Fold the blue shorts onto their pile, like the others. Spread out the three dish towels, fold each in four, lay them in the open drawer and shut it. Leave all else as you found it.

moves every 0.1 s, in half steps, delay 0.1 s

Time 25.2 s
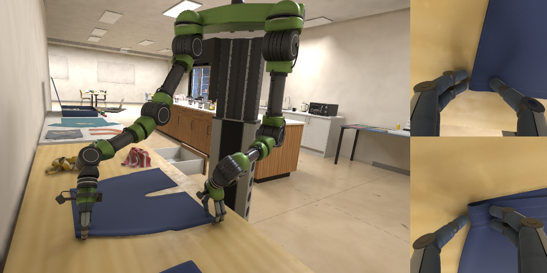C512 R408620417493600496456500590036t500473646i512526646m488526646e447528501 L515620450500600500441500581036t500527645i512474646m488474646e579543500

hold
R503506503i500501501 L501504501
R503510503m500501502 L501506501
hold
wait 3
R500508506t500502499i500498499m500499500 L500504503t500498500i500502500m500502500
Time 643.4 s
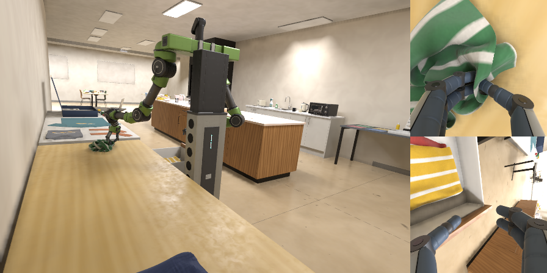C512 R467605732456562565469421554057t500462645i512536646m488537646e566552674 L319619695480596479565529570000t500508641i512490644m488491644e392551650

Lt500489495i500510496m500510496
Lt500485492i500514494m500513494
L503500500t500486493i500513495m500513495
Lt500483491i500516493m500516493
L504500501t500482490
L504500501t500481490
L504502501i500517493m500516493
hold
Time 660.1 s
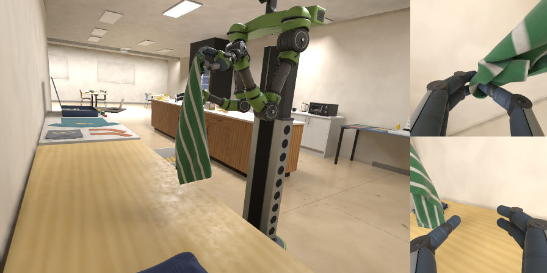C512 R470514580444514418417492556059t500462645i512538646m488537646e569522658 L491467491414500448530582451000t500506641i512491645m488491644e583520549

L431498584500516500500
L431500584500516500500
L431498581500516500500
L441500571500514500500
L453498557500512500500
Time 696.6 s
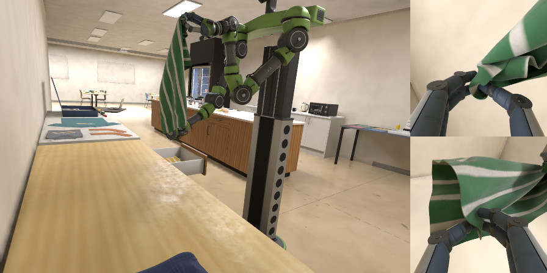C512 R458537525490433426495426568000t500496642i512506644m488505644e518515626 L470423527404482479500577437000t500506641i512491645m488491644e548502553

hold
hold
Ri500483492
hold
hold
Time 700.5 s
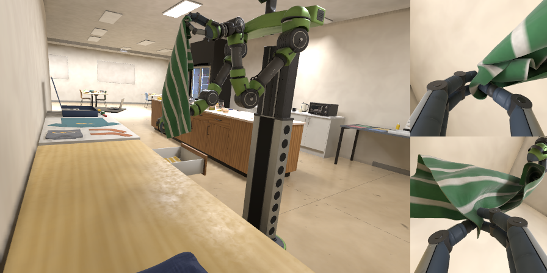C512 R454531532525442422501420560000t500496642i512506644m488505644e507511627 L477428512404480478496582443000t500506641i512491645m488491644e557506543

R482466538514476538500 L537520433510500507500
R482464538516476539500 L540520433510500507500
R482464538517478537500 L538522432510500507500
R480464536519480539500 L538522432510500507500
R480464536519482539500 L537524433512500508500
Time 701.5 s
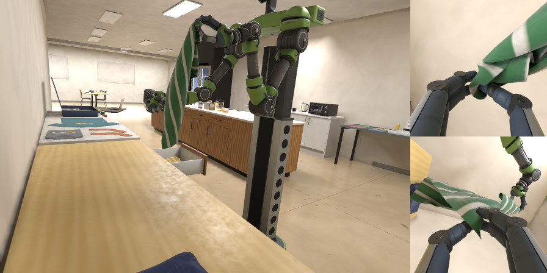C512 R447519545563484424531415543000t500497642i512505644m488505644e497506630 L489438487406476476488590458000t500506641i512491645m488491644e573512532

R504444517520498540500 L526564454538508505500
R505442515519500542500 L525568455540508507500
R506440514519502542500 L523568454540508507500
R506440514519504542500 L523570454540508507500
R509440514519506542500 L523568454540508507500
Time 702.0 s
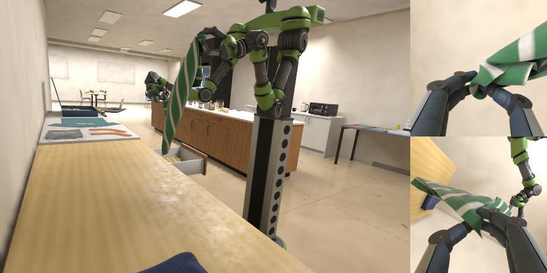C512 R448508549563516424556423530000t500497642i512504644m488505645e499507630 L493453476405479475482597487000t500506641i512491645m488491644e584516531

R509440514517510543500 L526568454541508505500
R511440515516512542500 L525568455541510505500
R511442515514516540500 L524570459541510505500
R511442515514518540500 L518574465543510504500
R509442514512520541500 L514576475544510502500
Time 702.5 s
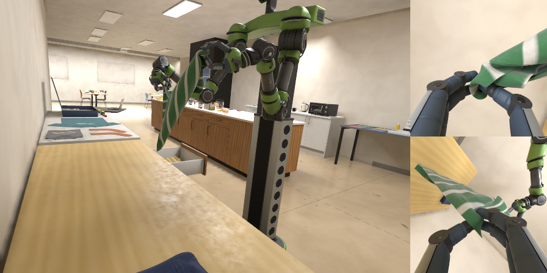C512 R449498551550539423576437517000t500497641i512504644m488505645e501508630 L497466468405482476479597513000t500506641i512491645m488491644e589517531

R510444512510522539500 L511576483545510501500
R509446514507524536500 L507578490547512499500
R512448514507526534500t500518489 L504578496545512498500
R514448508504528534500 L503578500545512498500
R518448501504530534500 L503578503545512495500
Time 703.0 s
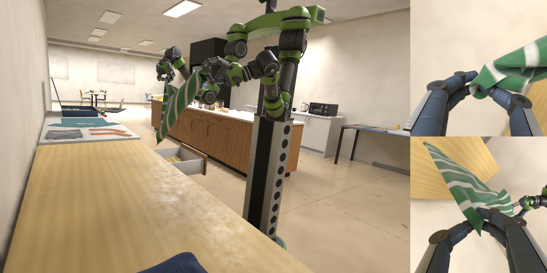C512 R450488553526555420591458500000t500498641i512504644m488505645e505510628 L498481465403490479481588543000t500506641i512491645m488491644e593518532

R522450496503530532500 L504578501545512495500
R522450493501532531500 L503578500545512495500
R524452492499534531500 L501578501547512497500
R524452492497534530500 L502576504545512495500
R524454492494534527500 L502574513545512495500
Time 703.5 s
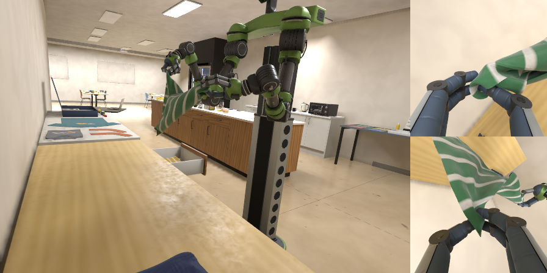C512 R453478551492558419595480477000t500498641i512504645m488506645e513513624 L499499465401499485489569572000t500506641i512491645m488491644e594518532

R524454495493536526500 L501570523544512494500i500517492
R522456493490536526500i500484491 L501568531545512492500
R522456493488538525500 L501566534543512491500
R522458493488538525500m500483491 L501566534545512490500
R522456493487538523500 L501566534545512490500
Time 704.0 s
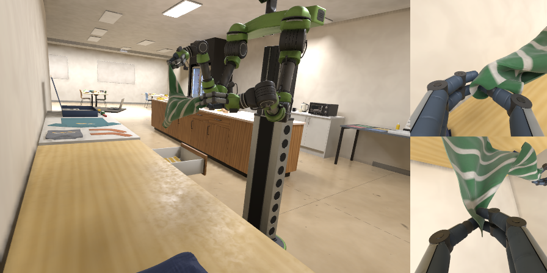C512 R456470549466551421590493457000t500499641i512505645m488506645e520514621 L499511469400506493497547588000t500506641i512491645m488491644e594519532

R522456493485538522500 L500566533543512491500
R520458493484538521500 L500564533543512491500
R518464495485534516500 L500554530536510493500
R514470497488526513500 L500542524529508494500
R508480500492518509500 L501526517520506496500
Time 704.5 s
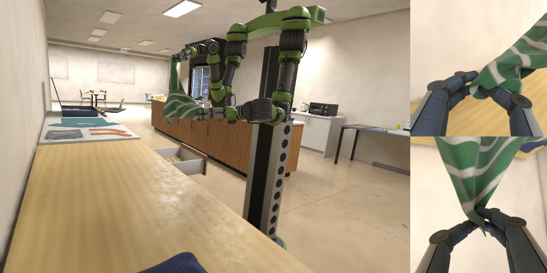C512 R460462547440537429576500435000t500499640i512505645m488506645e529514616 L499525476401513505507518598000t500506641i512491645m488491644e594519532

hold
R502496504
R502498504
hold
hold
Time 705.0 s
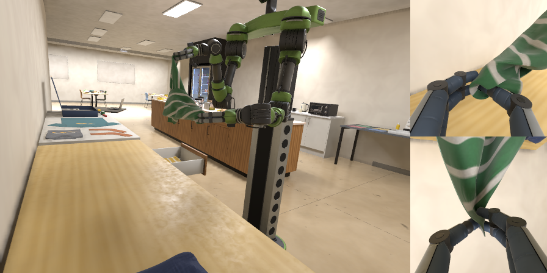C512 R460460547436534431573500432000t500499640i512505645m488506645e530514615 L499527476401514507509513599000t500506641i512491645m488491644e594518531

hold
hold
R500498506
L500498506
hold
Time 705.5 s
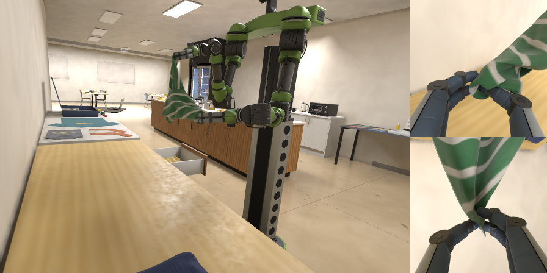C512 R460460547436534431573500432000t500499640i512505645m488506645e530514615 L499527476401514507509513599000t500506641i512491645m488491644e594518531

hold
hold
hold
hold
hold
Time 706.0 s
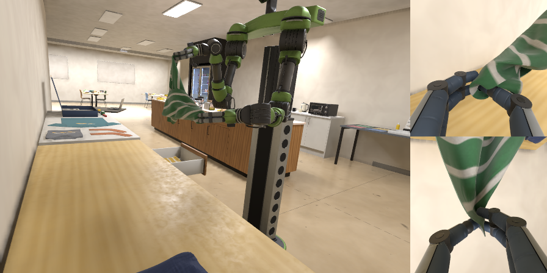C512 R460460547436534431573500432000t500499640i512505645m488506645e530514615 L499527477401514507509513599000t500506641i512491645m488491644e594518532

hold
hold
hold
hold
hold
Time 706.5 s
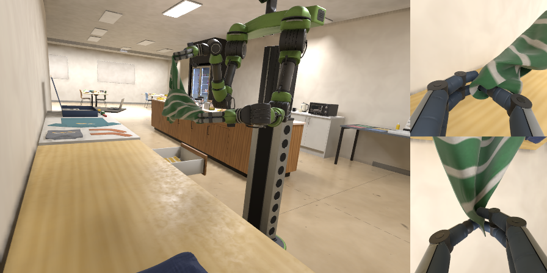C512 R460460547436534431573500432000t500499640i512505645m488506645e530514615 L499527477401514507509513599000t500506641i512491645m488491644e594518532

hold
hold
hold
hold
L498504509t500484491i500515492m500516493
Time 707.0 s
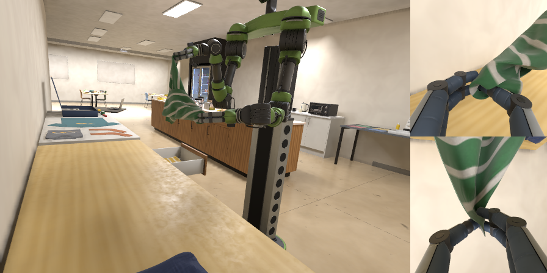C512 R460460547436534431573500432000t500499640i512505645m488506645e530514615 L499527477401514507509513599000t500506641i512491645m488491644e594518532

L492512514501498499500t500485492i500514493m500514494
L490518520504498498500t500490496i500510496m500510496
L487520523504498498500t500503502i500499500m500499500
L487522523504498498500t500511504i500492502m500492502
L487522523504498498500t500512504i500491502m500492502
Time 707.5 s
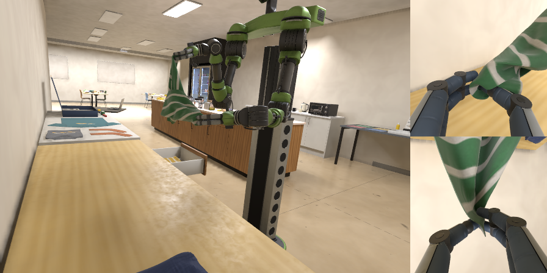C512 R460460547436534431573500432000t500499640i512505645m488506645e530514615 L497530479401515506508512599001t500508642i512490645m488490645e594519533

L487522523506498497500t500514502i500489501m500489501
R502498504 L487522523506498497500t500506501i500495500m500495501
L487522523504498496500t500507500i500493500m500493500
L490520520503498497500t500504500i500496500m500496500
L501514517503498497500t500506500i500493500m500493500
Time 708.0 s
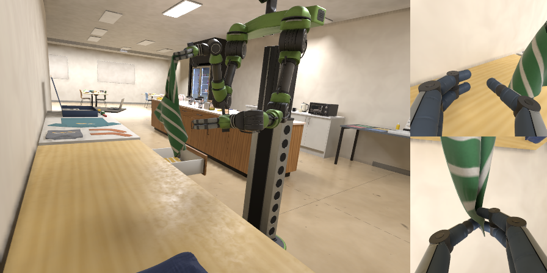C512 R460460548436534431573500432000t500499640i512505645m488506645e530514615 L494535483402517505506508599029t500524645i512478647m488478647e594520536

L515508514t500503500i500496500m500496500
L530500509t500506500i500494500m500494500
L541496505t500504500i500496500m500496500
L550490502t500506500i500494500m500494500
L551490501t500503500i500497500m500496500
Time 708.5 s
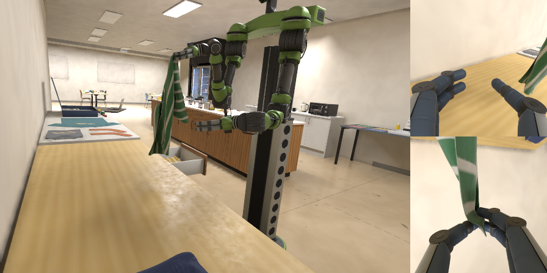C512 R460460548436534431573500432000t500499640i512505645m488506645e530514615 L498536485402517505506507600042t500530646i512471647m488471647e596521538

L551490501t500506500i500494500m500494500
L548490501
L537490501
hold
hold
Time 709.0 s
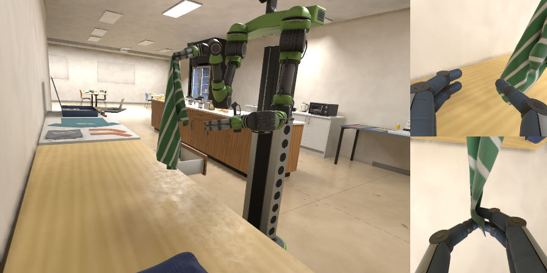C512 R460460548436534431573500432000t500499640i512505645m488506645e530514615 L507534484402518505506507600055t500537646i512465647m488465647e600522541

hold
hold
hold
hold
hold
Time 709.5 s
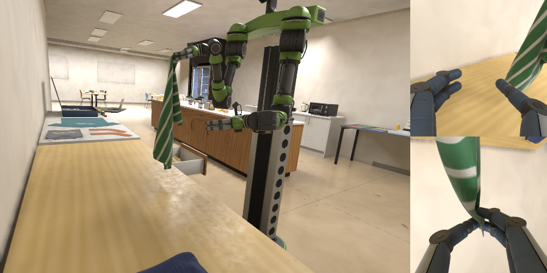C512 R460460548436534431573500432000t500499640i512505645m488506645e530514615 L508534484402517505506507600055t500537646i512465647m488465647e600522541

hold
hold
hold
hold
hold
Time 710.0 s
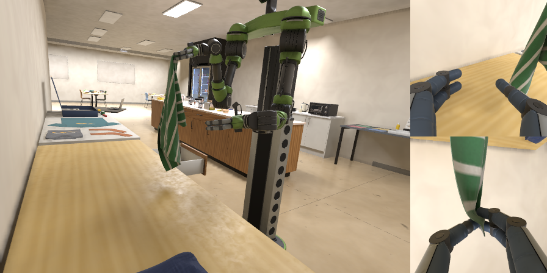C512 R460460548436534431573500432000t500499640i512505645m488506645e530514615 L508534484402517505506507600055t500537646i512465647m488465647e600522541

hold
hold
hold
hold
hold
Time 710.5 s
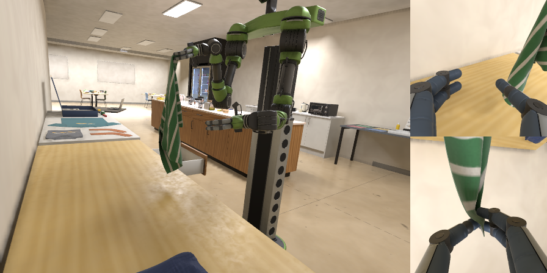C512 R460460548436534431573500432000t500499640i512505645m488506645e530514615 L508534484402517505506507600055t500537646i512465647m488465647e600522541

hold
hold
hold
hold
hold
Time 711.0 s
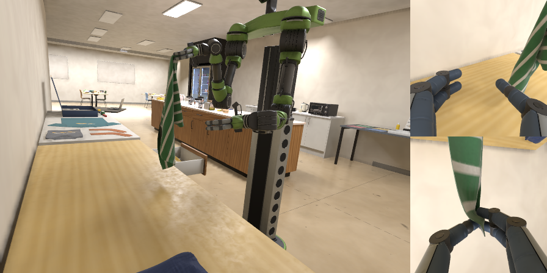C512 R460460548436534431573500432000t500499640i512505645m488506645e530514615 L508534484402517505506507600055t500537646i512465647m488465647e600522541

hold
hold
hold
hold
hold
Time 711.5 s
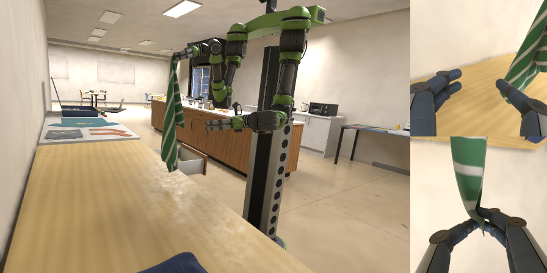C512 R460460548436534431573500432000t500499640i512505645m488506645e530514615 L508534484402517505506507600055t500537646i512465647m488465647e600522541

hold
hold
hold
hold
hold
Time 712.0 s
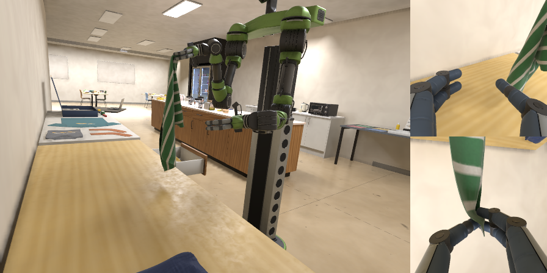C512 R460460548436534431573500432000t500499640i512505645m488506645e530514615 L508534484402517505506507600055t500537646i512465647m488465647e600522541

hold
hold
hold
hold
hold
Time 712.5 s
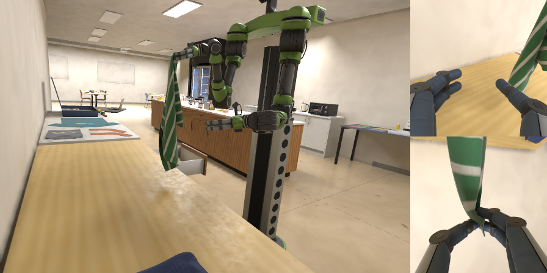C512 R460460548436534431573500432000t500499640i512505645m488506645e530514615 L508534484402517505506507600055t500537646i512465647m488465647e600522541

hold
hold
hold
hold
L499498518501500501500
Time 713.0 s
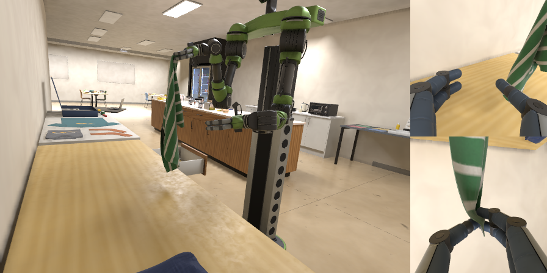C512 R460460548436534431573500432000t500499640i512505645m488506645e530514615 L508534484402517505506507600055t500537646i512465647m488465647e600522541

L496498537t500501500i500499500m500499500
L493498564503498503500
L491498584t500501500m500498500
L490496600503496503500i500499500
L490496605503496503500t500501500i500498500
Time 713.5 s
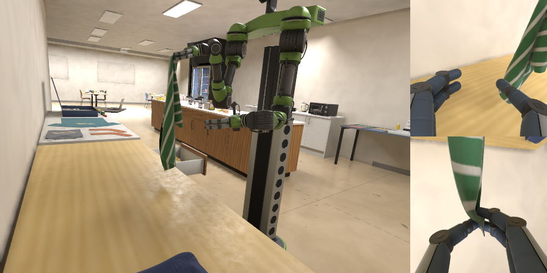C512 R460460547436534431573500432000t500499640i512505645m488506645e530514615 L506534493401516504505506600056t500537645i512464647m488464647e602523547

L489496607503496506500
L488496605503498506500t500501500m500499500
L489498604503498506500t500501500
L489496604504498504500t500501500i500499500m500499500
L490498605504498504500t500501500
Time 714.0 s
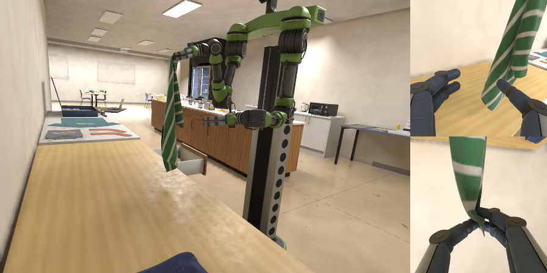C512 R460460548436534431573500432000t500499640i512505645m488506645e530514615 L504533515401514502502503600059t500539645i512462647m488462647e613524564

L490496605504498504500t500501500m500499500
L490498605504498504500
L490496602504498504500
L491498590
L495498571502498504500
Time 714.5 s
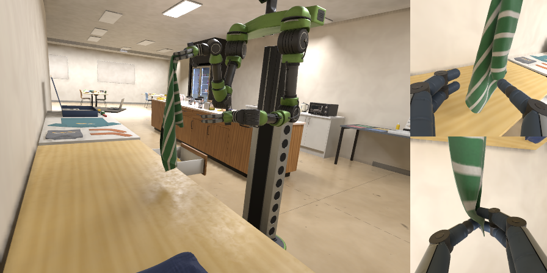C512 R460460548436534431573500432000t500499640i512505645m488506645e529514615 L502533535401511500500500600060t500539645i512462647m488462647e624522572

L496498545
hold
hold
hold
hold
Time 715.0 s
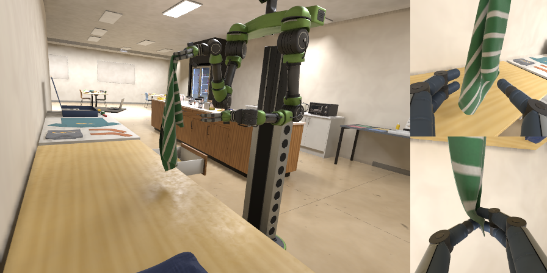C512 R460460548436534431573500432000t500499640i512505645m488506645e529514615 L501533541401510499499500600060t500539645i512462647m488462647e627522573

hold
hold
hold
hold
hold
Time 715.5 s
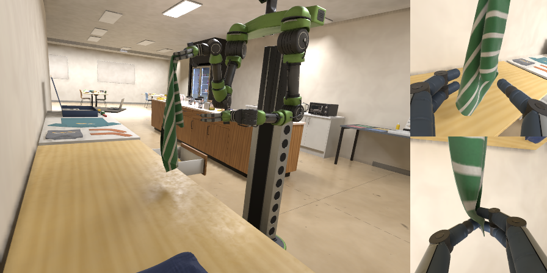C512 R460460548436534431573500432000t500499640i512505645m488506645e529514615 L501533541401510500500500600060t500539645i512462647m488462647e627522573

hold
hold
hold
hold
hold
